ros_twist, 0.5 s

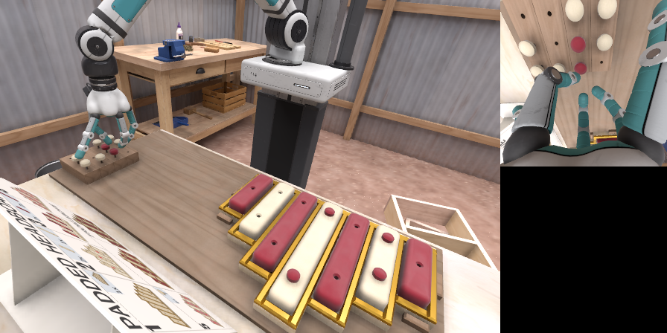R 601 -222 111, 0 1 -100, -53 85 1, 29, tips 0 -22 146, 112 -36 129, 13 19 146, -13 18 146, -113 -37 129. Base. Camera 961 424 474, -73 -41 -54, -54 84 9

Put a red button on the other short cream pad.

twist: {linear: {x: 0.007, y: -0.030, z: -0.011}, angular: {x: 0.00, y: 0.00, z: 0.02}}
gripper: {position: 0.029}
thumb: {thumb_x: 0.000, thumb_y: 0.000, thumb_z: 0.000}
index: {index_x: 0.000, index_y: 0.000, index_z: 0.000}
middle: {middle_x: 0.000, middle_y: 0.000, middle_z: 0.000}
ring: {ring_x: 0.000, ring_y: 0.000, ring_z: 0.000}
little: {little_x: 0.000, little_y: 0.000, little_z: 0.000}
cmd_vel: {linear: {x: 0.000, y: 0.000}, angular: {z: 0.000}}
